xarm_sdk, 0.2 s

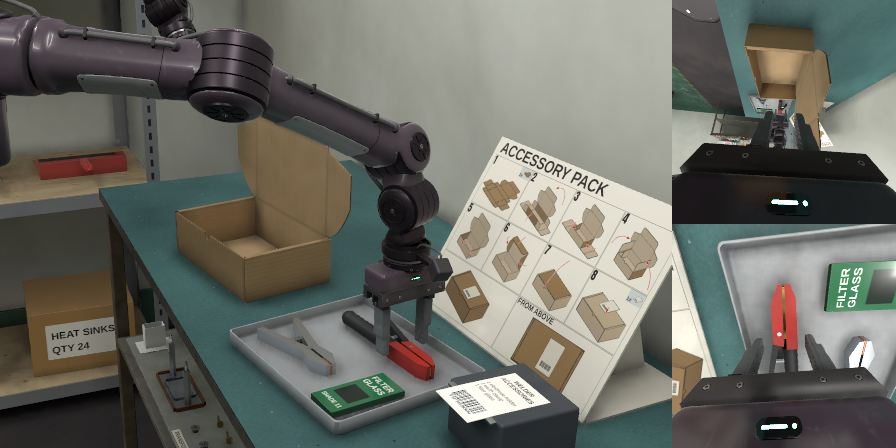R 575 -415 32, 0 0 -100, -100 1 0, 59. L 562 192 271, 3 -71 -71, 100 1 3, 30. Base. Camera -169 -1370 660, 51 78 -35, 84 -54 1
right.set_servo_cartesian([574.9, -415.1, 32.1, 179.8, 0.2, -90.4])
right.set_gripper_position(456)
left.set_servo_cartesian([561.7, 191.8, 271.3, 177.4, 45.1, 88.7])
left.set_gripper_position(232)
base.move(0.0, 0.0, 0.0)

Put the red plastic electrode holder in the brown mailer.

right.set_servo_cartesian([575.5, -414.6, 18.9, 180.0, 0.2, -90.4])
left.set_servo_cartesian([561.7, 191.7, 271.3, 177.3, 45.1, 88.7])
base.move(0.0, 0.1, 0.0)
